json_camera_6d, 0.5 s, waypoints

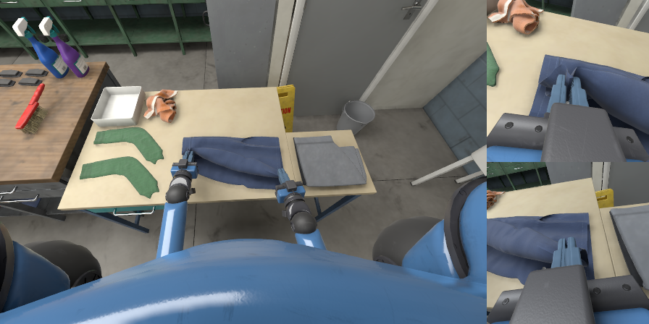R 151 43 762, -17 -68 71, 98 -16 9, 2. L -234 -29 835, -2 -66 75, 100 -2 1, 11. Base. Camera 1606, 0 -48 -88
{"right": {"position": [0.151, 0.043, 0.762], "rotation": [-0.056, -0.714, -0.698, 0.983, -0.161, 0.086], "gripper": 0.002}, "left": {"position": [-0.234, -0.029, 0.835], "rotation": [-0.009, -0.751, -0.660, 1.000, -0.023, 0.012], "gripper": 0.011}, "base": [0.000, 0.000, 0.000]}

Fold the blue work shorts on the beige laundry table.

{"right": {"position": [0.149, 0.027, 0.753], "rotation": [-0.056, -0.714, -0.698, 0.984, -0.158, 0.083], "gripper": 0.000}, "left": {"position": [-0.234, -0.037, 0.832], "rotation": [-0.012, -0.757, -0.653, 0.999, -0.030, 0.016], "gripper": 0.006}, "base": [0.000, 0.000, 0.000]}
